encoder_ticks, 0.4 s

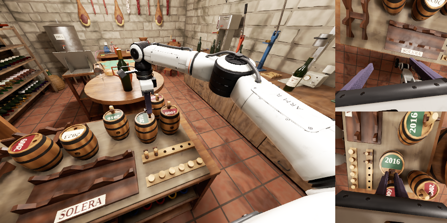R joints 100 7 -96 47 100 -93 -47, 598 -85 218, 0 0 -100, 100 -5 0, 19. L joints 128 86 -104 122 106 -109 58, 320 390 270, 0 0 -100, 34 -94 0, 128. Torso joints 400. Base. Head -19 39. Camera 151 -28 561, 74 -25 -63, -33 -94 0
3185,2131,958,2588,3187,985,1513,19,3504,3023,866,3432,3249,809,2712,128,400,0,0,2048,1831,2490

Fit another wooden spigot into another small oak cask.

3162,2137,956,2603,3173,1007,1521,0,3504,3023,866,3432,3248,809,2711,128,400,0,0,2048,1831,2490
